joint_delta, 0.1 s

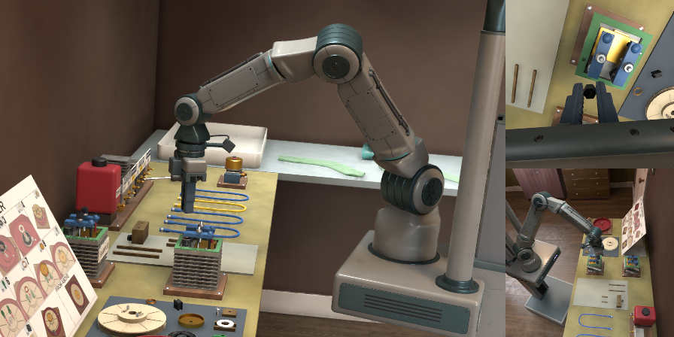R joints -57 36 -50 101 32 58 -46, 533 175 1003, 0 -1 -100, -65 76 -1, 15. Torso joints 542. Base. Camera -163 1778 1533, 31 -92 -24, -94 -34 8

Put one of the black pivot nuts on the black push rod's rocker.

R481467514519467492445494 B500500500
